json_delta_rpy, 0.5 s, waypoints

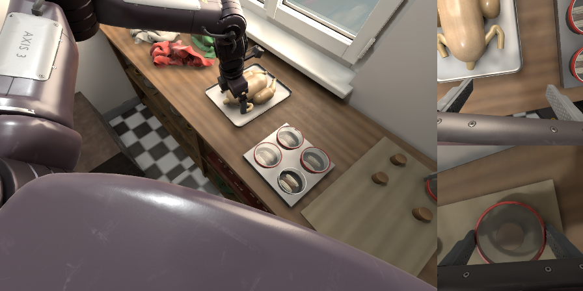R 520 -639 34, 20 -18 -96, -67 -74 0, 99. L 562 118 160, 12 -12 -99, -73 -68 0, 110. Base. Camera 117 19 663, 44 16 -88, 34 -94 0

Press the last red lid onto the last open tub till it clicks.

{"right": {"position": {"x": -4.3, "y": 15.7, "z": 39.0}, "rotation": {"roll": 0.0, "pitch": 0.0, "yaw": 1.7}, "grip": 0.82}, "left": {"position": {"x": -0.1, "y": 0.1, "z": 0.0}}, "base": {"forward": 0.1, "left": 0.0, "turn_left": 0.0}}
